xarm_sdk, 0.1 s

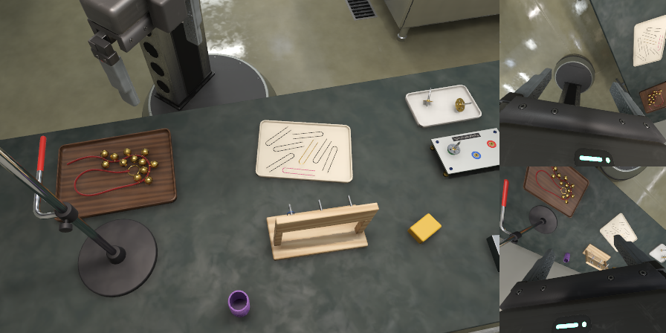R 419 -475 325, 0 0 -100, 0 100 0, 110. L 457 -10 308, 0 0 -100, 0 -100 0, 110. Camera 706 -688 669, -29 39 -87, 82 57 -2
right.set_servo_cartesian([419.1, -474.6, 324.5, -180.0, -0.1, -179.9])
right.set_gripper_position(850)
left.set_servo_cartesian([456.7, -9.7, 307.6, -180.0, 0.0, 0.1])
left.set_gripper_position(850)

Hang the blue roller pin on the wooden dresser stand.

right.set_servo_cartesian([419.0, -474.6, 324.2, -180.0, 0.0, -179.9])
left.set_servo_cartesian([456.9, -9.0, 330.4, -180.0, 0.0, 0.1])
